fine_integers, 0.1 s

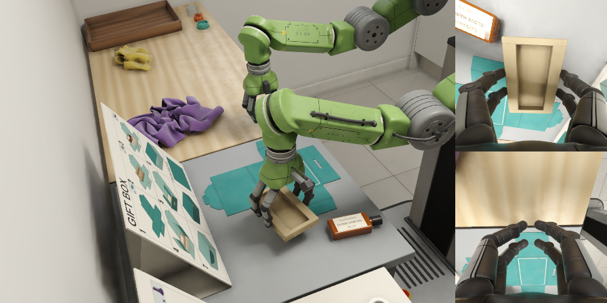R 462 -221 65, 0 0 -100, -100 -1 0, 10, tips 18 -13 146, 18 13 147, -18 13 147, -18 -13 147. L 553 127 66, 1 0 -100, 97 22 1, 85, tips 18 53 147, 18 -48 147, -18 -49 147, -18 52 146. Base. Camera 797 732 769, -17 -76 -63, -94 31 -12
46170,-22053,6494,22293,-22128,22,1046,1842,-1316,14646,1842,1330,14694,-1842,1277,14680,-1842,-1330,14695,55293,12671,6624,19552,24511,83,8516,1842,5321,14729,1842,-4795,14652,-1842,-4866,14654,-1842,5213,14634,0,0,0

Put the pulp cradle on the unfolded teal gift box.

46145,-22090,6496,22297,-22133,24,1081,1842,-1311,14649,1842,1364,14706,-1842,1265,14706,-1842,-1364,14706,52513,8092,6802,20391,23981,-3,7016,1842,4520,14772,1842,-3130,14536,-1842,-3213,14585,-1842,3119,14541,16,-7,0
